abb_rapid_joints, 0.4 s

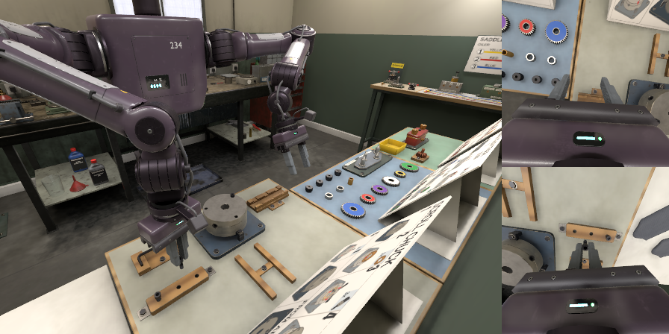R joints 106 32 -126 96 -61 10 -42, 499 -176 961, 0 0 -100, 24 -97 0, 11. L joints 106 68 -120 130 -60 -31 -31, 452 255 1003, 47 4 -88, 7 -100 0, 60. Torso joints 816. Base. Camera 859 -283 1375, -67 55 -49, 63 77 1
T_ROB_R: MoveAbsJ [105.7,32.1,-126.1,95.9,-61.1,10.2,-41.6], vmax, fine, tool0;
T_ROB_R: g_MoveTo 10.7;
T_ROB_L: MoveAbsJ [105.5,67.8,-120.4,129.7,-60.0,-30.5,-31.0], vmax, fine, tool0;
T_ROB_L: g_MoveTo 59.8;
Set_torso [815.9];
Set_base [0.0,0.0,0.0];

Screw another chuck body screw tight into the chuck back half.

T_ROB_R: MoveAbsJ [113.9,23.9,-127.9,100.3,-59.0,16.3,-72.5], vmax, fine, tool0;
T_ROB_R: g_MoveTo 0.0;
T_ROB_L: MoveAbsJ [105.8,67.9,-120.2,129.8,-60.4,-30.2,-30.8], vmax, fine, tool0;
Set_torso [813.8];
Set_base [-0.1,0.0,0.0];
